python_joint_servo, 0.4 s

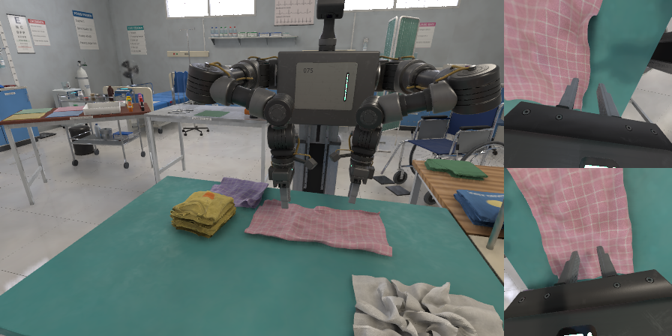R joints 91 19 -105 107 -70 -3 92, 466 -102 857, -1 10 -99, 100 -8 -2, 33. L joints 91 17 -111 129 -68 -15 105, 365 108 842, 2 -9 -100, -100 8 -2, 35. Torso joints 720. Base. Camera 1242 -55 1277, -91 -18 -37, -19 98 0
right.servo_j([1.584, 0.327, -1.840, 1.875, -1.214, -0.052, 1.612])
right.gripper.move(0.033)
left.servo_j([1.583, 0.288, -1.945, 2.246, -1.191, -0.263, 1.827])
left.gripper.move(0.035)
torso.move(0.720)
base.move(0.000, 0.000, 0.000)

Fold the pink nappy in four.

right.servo_j([1.559, 0.459, -1.890, 2.197, -1.231, -0.205, 1.779])
left.servo_j([1.591, 0.471, -1.989, 2.264, -1.160, -0.262, 1.651])
left.gripper.move(0.030)
torso.move(0.725)
